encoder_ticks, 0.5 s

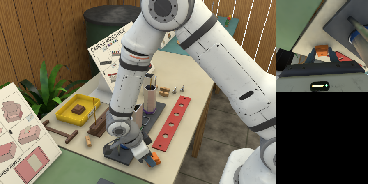R joints -9 42 124 -31 40 -15, 412 -20 23, -29 -37 -88, 79 -62 0, 43. Torso joints 545. Base. Camera 150 509 686, 42 -72 -55, -86 -51 1
1950,2522,3460,1700,2502,1873,43,545,0,0,2048

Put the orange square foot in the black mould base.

1949,2475,3468,1722,2535,1845,33,545,0,0,2048
